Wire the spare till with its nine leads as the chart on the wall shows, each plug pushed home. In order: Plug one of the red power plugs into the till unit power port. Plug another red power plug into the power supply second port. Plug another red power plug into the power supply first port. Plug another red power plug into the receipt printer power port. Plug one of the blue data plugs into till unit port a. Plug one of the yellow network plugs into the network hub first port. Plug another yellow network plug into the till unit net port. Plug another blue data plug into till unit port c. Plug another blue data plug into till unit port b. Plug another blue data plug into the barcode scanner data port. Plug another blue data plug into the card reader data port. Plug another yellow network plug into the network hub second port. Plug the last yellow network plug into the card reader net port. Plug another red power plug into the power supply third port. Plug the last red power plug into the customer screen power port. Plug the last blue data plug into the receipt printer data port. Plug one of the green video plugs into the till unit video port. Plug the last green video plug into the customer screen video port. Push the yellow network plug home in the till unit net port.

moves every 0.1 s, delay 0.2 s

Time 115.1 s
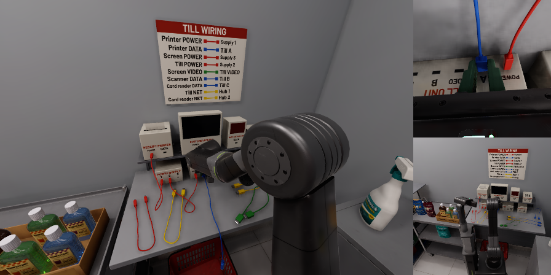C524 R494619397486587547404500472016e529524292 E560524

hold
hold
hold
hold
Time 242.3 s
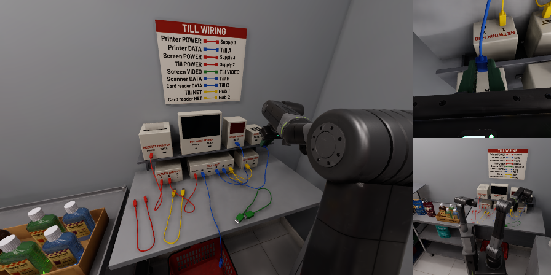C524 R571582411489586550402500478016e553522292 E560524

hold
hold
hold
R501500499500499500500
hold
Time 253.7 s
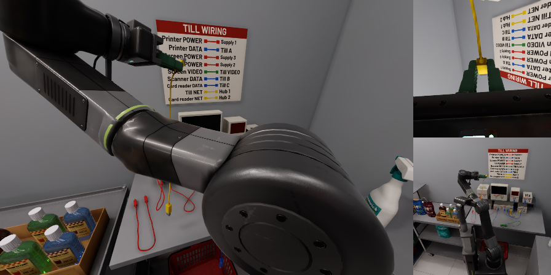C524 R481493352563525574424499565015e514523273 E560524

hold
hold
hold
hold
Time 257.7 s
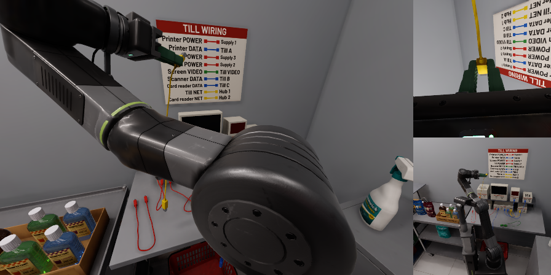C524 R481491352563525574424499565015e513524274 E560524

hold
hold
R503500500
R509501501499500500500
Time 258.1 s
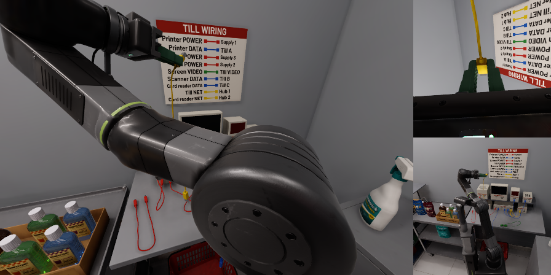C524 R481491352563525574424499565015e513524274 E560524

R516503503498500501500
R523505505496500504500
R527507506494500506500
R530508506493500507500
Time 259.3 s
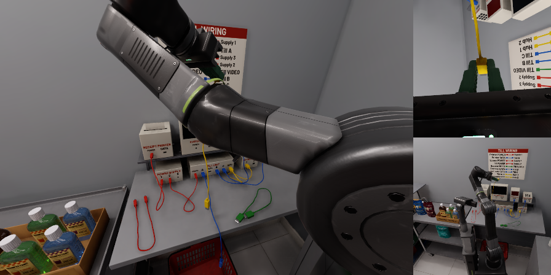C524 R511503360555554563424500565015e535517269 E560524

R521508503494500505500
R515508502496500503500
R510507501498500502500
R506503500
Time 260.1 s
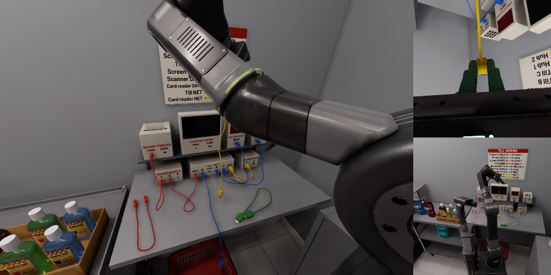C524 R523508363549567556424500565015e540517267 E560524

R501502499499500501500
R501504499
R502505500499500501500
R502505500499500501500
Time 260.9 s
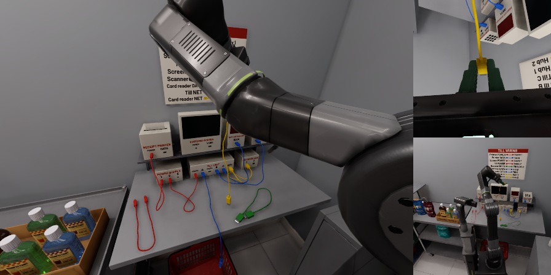C524 R523512363547569555424500565015e540516266 E560524

R503505500500500501500
R503505500499500501500
R503505500
R503505501
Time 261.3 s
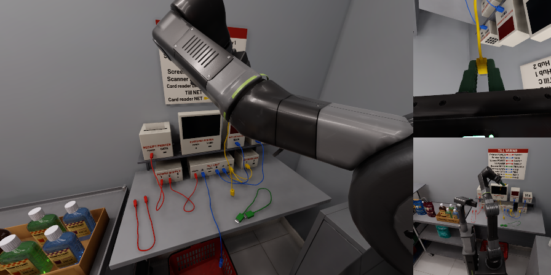C524 R524514364547570555424500565015e541516266 E560524

R503504500
R504505500500500501500
R507509501499500501500
R511514503498500501500
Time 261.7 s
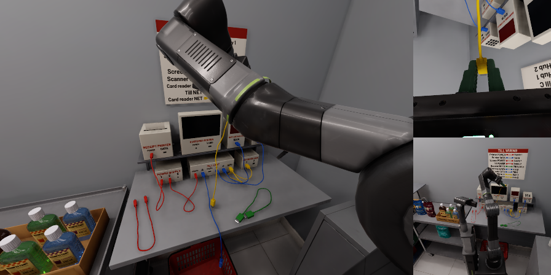C524 R525516364547570554424500565015e542516265 E560524

R516521506498500502500
R520527509497500503500
R526534511496500504500
R531540512495500505500
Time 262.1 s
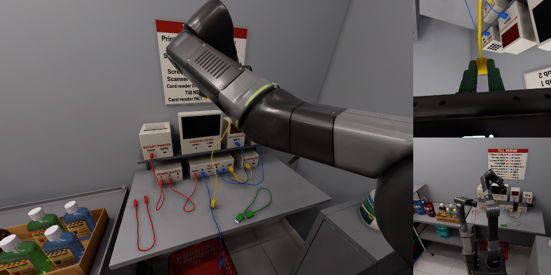C524 R530524367545573552424500566015e545516263 E560524

R535544513495500505500
R537547515494499505500
R538549516494498505500
R538549515495496505500
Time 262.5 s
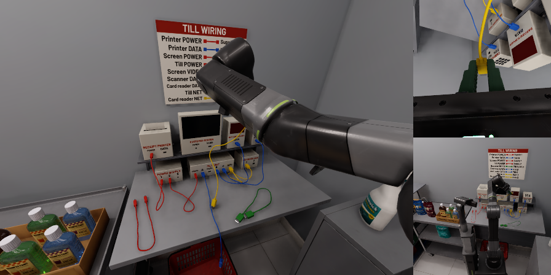C524 R541540372540579547424500566015e547516261 E560524

R537548515495488504500
R535547515496480503500
R532544515498476501500
R528541515499473500500
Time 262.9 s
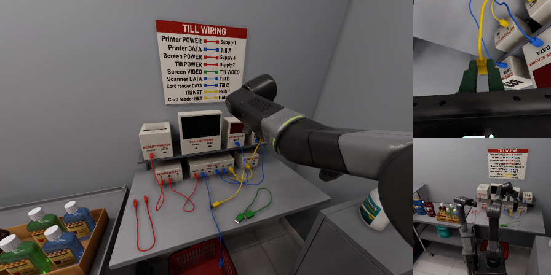C524 R559565380528586543416500555015e548516264 E560524

R524540516500471500500
R520540518500471500500
R515542521500472500500
R510544525500473500500
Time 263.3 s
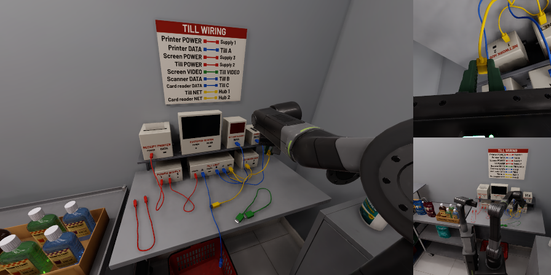C524 R571584388508587549401500516015e550517271 E560524

R505545529501476500500
R500545531501481500500
R497540529501489500500
R495534524
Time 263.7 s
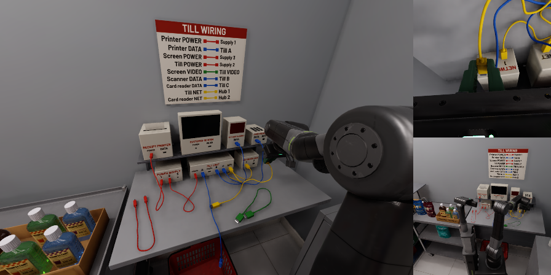C524 R574601398490587549402499481015e553520285 E560524

R495525518
R496518513500500500500
R497509507
hold
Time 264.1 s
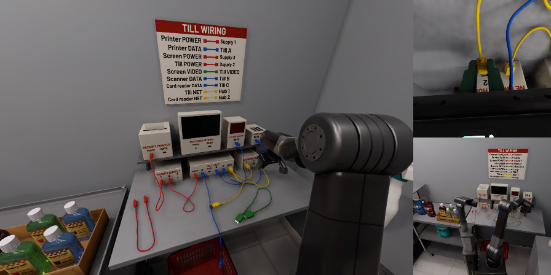C524 R573617409485587548404499472015e555526301 E560524

hold
hold
hold
hold
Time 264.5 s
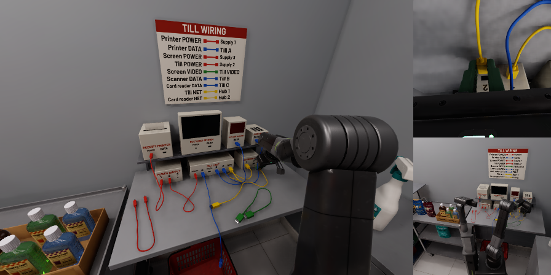C524 R572619411485587548404499472015e555527304 E560524

R499499498
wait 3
R499498504
R497497508
R497498509
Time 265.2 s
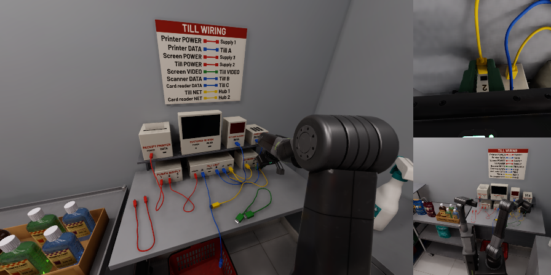C524 R571619411485587548404499472015e555527304 E560524

R498499507
R498499507
R497499508
R497499511
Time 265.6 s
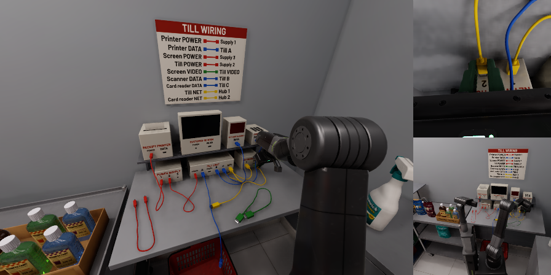C524 R570619415485587548404499472015e555528307 E560524

R497499511
R497499510502500500500
R498499506
R499499504
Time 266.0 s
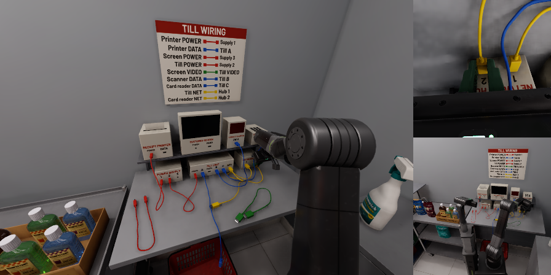C524 R569619418485587546404499472015e555530310 E560524

R499499502
R499499501
hold
hold
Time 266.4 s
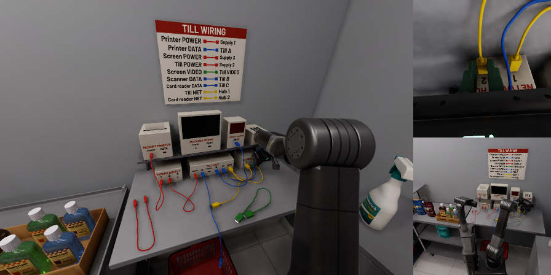C524 R570619418485587547404499472015e555529309 E560524

hold
R500499499500500500500
hold
hold
hold
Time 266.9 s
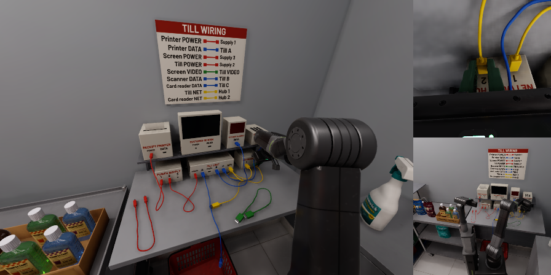C524 R570619418486587547404499472015e555529308 E560524

R500499499
hold
hold
hold
hold
R500499499500500500511
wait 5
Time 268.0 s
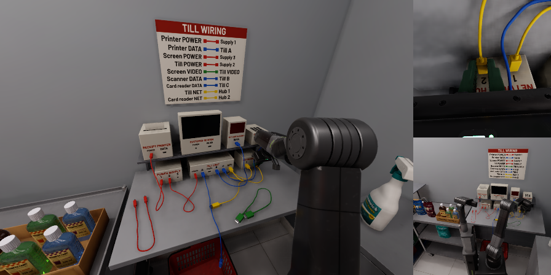C524 R570619418485587547404499471026e555529308 E560524

R501495494501500500500
R504487486
R507479475501499500500
R510472465500495500500
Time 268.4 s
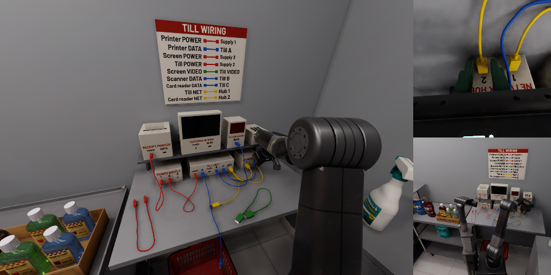C524 R571616415485587548404500471026e555528305 E560524

R513470457500490500500
R514472453500484500500
R512479450499479500500
R508489447499475500500
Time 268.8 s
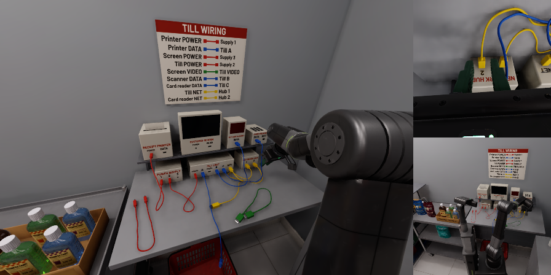C524 R575606400480586547408500461026e556522293 E560524

R499499447500473500500
R485508451500472500500
R473511458499472500500
R464510465499472500500
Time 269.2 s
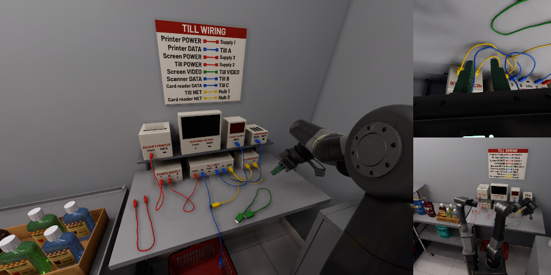C524 R575603376463586534432501426026e557518278 E560524

R459508469499471500500
R456505473500471500500
R453502476500472500500
R450501478499472501500
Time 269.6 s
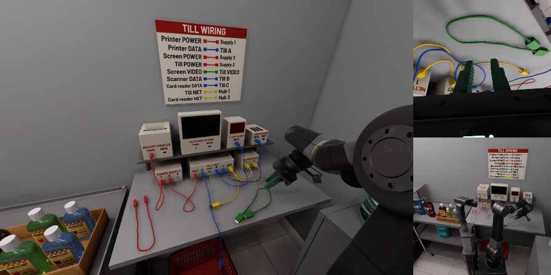C524 R558607362453587516469501405026e554517274 E560524

R448501482499472501500
R447503487500473500500
R447505492500476500500
R449507498500479501500
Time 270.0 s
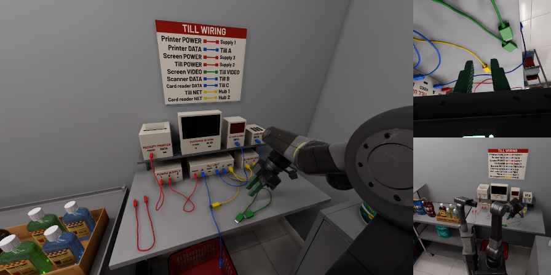C524 R539607355450587497506500400026e551517273 E560524

R457510503500484501500
R469511505500489500500
R481509505500493500500
hold
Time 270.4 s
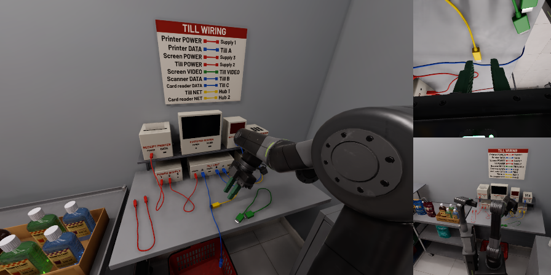C524 R519611354453587483534500406026e546518279 E560524

R499501500
hold
hold
hold
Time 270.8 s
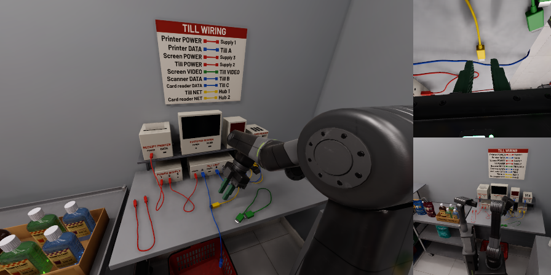C524 R515613355454587481538500407026e544519283 E560524

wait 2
R501500500
hold
R501499499
hold
R500500499
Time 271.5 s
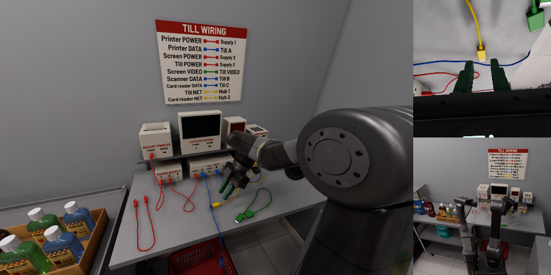C524 R515613355454587481538500407026e544519283 E560524

R496507498
R492515496
R490520495
R489521495
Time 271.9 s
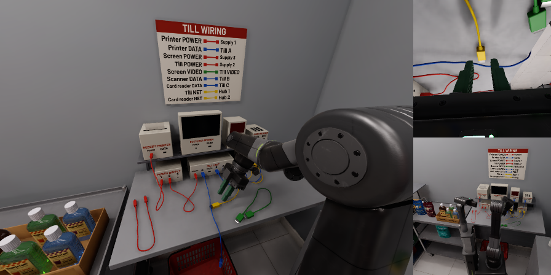C524 R513616355454587481538500407026e544520284 E560524

R490517496
R493512497
R497506498
hold
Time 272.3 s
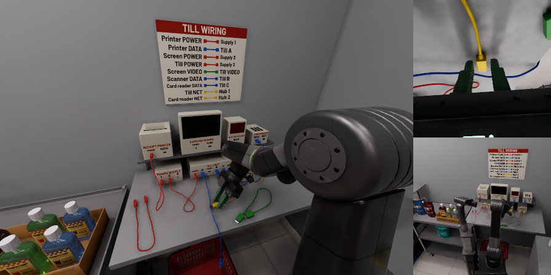C524 R509624353454587481538500407026e542520287 E560524

R500500499
hold
R500499499500500500474
R501499499
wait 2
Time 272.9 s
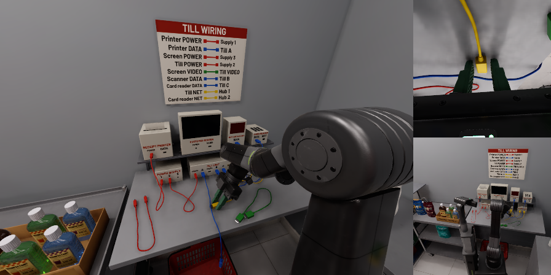C524 R509625353454587481538500407026e542520287 E560524

R501498500
R501486500500502500500
R501470500500505500500
R503454501500510501500
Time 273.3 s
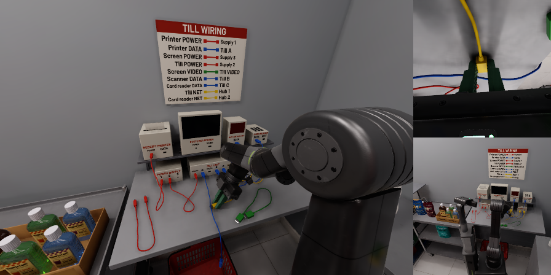C524 R509624353454587481537500407015e542520285 E560524

R506445504500515501500
R513443510500518500500
R520446515500520500500
R528452521500522501500
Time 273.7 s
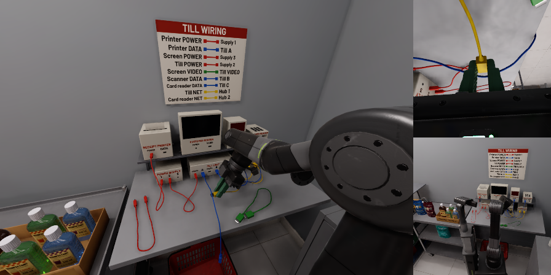C524 R511603355451587491520501402015e546517273 E560524

R536458524500524500500
R542465527499525500500
R546471528500526500500
R549477529500527500500
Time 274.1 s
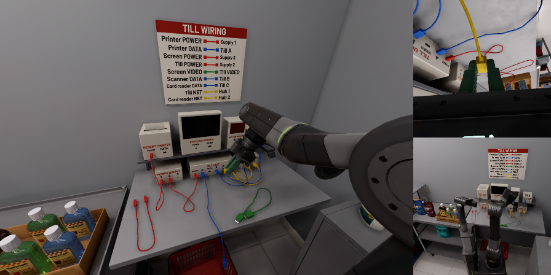C524 R522584363450586505490500401015e548516268 E560524

R550481529500527500500
R552486529501526500500
R553490528501526499500
R554494528500526499500
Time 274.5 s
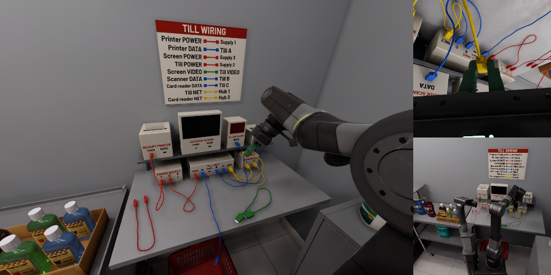C524 R546573378457586526447499415015e551517272 E560524

R554498529501525500500
R553505530501524500500
R549511531500522499500
R535517537500519499500
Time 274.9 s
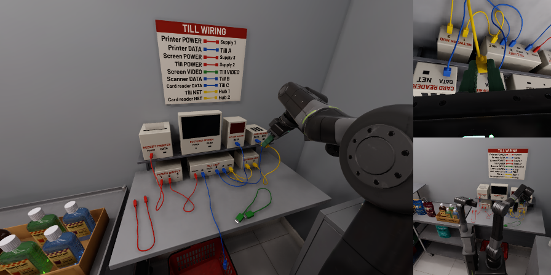C524 R569571391470586541419499442015e555519281 E560524

R519521542501516499500
R505518538501512499500
R496511530501508500500
R495504516501504500500
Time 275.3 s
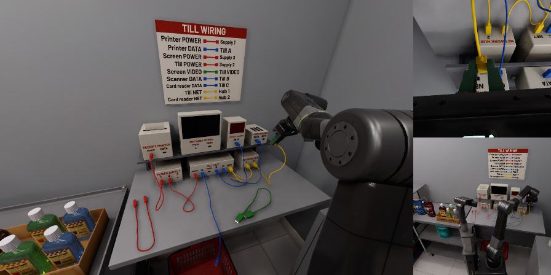C524 R582578408483587547406499466015e558523295 E560524

R498501504
hold
R498499499500500500500
hold
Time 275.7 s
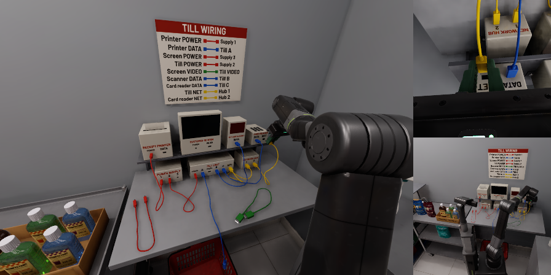C524 R581580414485586549404500472015e558525298 E560524

hold
hold
hold
R500499498
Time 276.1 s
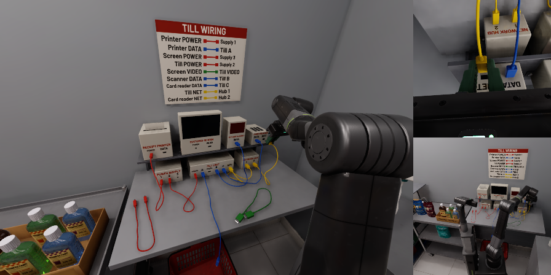C524 R581580414485586548404500472015e558525299 E560524

hold
hold
R499499498
hold
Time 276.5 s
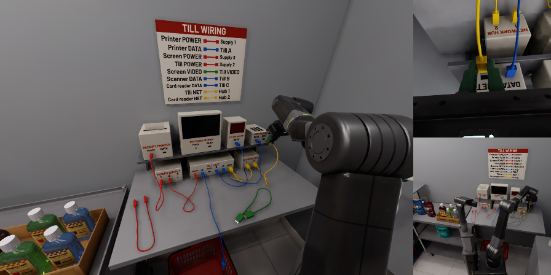C524 R581580414485586548404500472015e558525298 E560524

hold
hold
hold
hold
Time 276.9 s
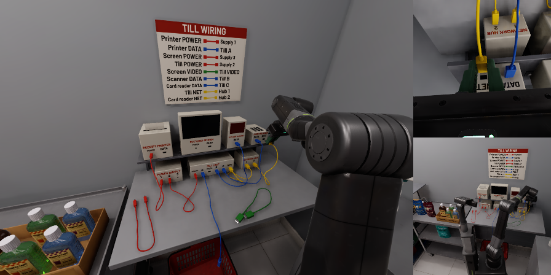C524 R581580414485586548404500472015e557525298 E560524

hold
hold
R499498505
R497498511
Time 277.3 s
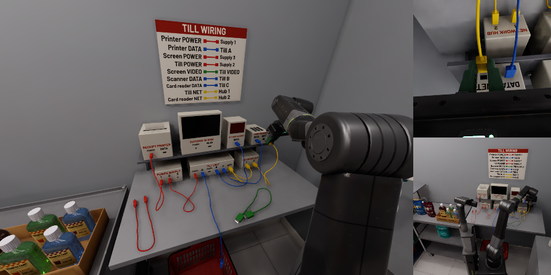C524 R581580414485586548404500472015e557525298 E560524

R497499511
R498499507
R498498506
R497498508
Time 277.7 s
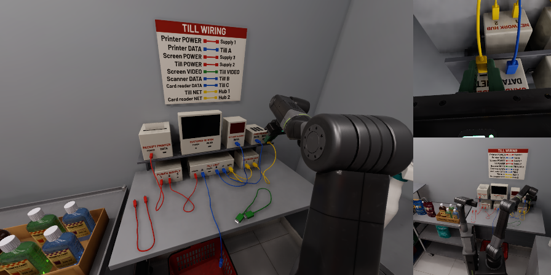C524 R580580418485586548404500472015e558527302 E560524

R497498510
R497499510
R497499509
hold
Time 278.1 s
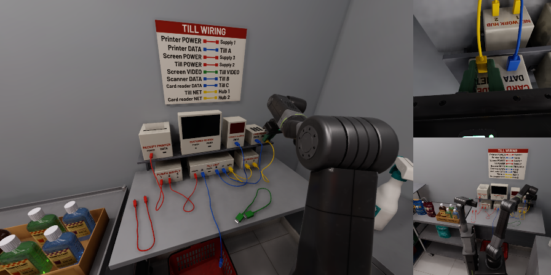C524 R579580421485587547404499471015e557528306 E560524

R499499503
R500499500
hold
hold
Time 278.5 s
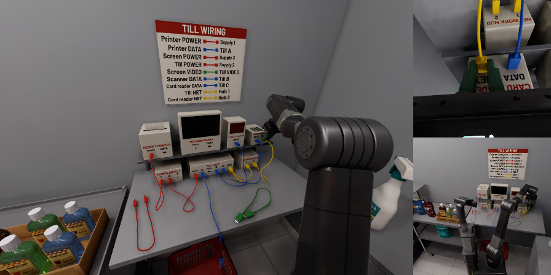C524 R579580422485587547404499472015e557528306 E560524

R500499499500500500500
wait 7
R500499498500500500517
hold
hold
hold
hold
